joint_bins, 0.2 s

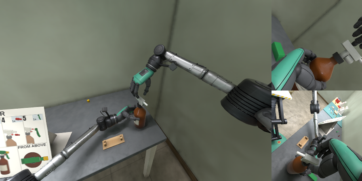R joints 88 18 -74 63 116 -90 -74, 499 5 1111, 1 2 -100, -52 86 1, 29, tips 15 25 124, 21 69 126, 4 69 125, -12 69 121, -28 71 109. L joints 20 30 -36 83 136 -34 -13, 497 14 967, -13 -99 0, -99 13 0, 67, tips 14 -4 124, 21 -86 125, 4 -87 125, -12 -86 122, -28 -84 109. Torso joints 338. Base. Camera 108 6 1412, 81 6 -58, 7 -100 0

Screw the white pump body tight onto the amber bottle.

129 118 122 113 132 116 104 77 128 128 128 128 128 128 128 128 128 128 128 128 128 128 128 128 128 128 127 128 128 128 140 128 128 128 128 128 128 128 128 128 128 128 128 128 128 128 129 128 128 128
